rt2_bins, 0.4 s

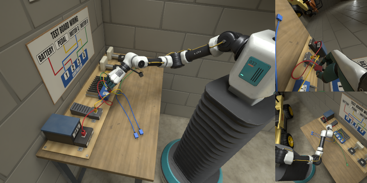R 562 -462 152, 48 -25 -84, 74 64 24, 7, tips 16 31 124, 16 62 125, 7 45 64, -10 42 58, -22 42 52. Base. Camera 791 203 782, -40 -61 -68, -87 50 6

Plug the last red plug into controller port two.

0 114 64 127 68 116 146 255 128 128 128 128 128 128 128 128 128 128 128 128 128 128 128 128 128 128
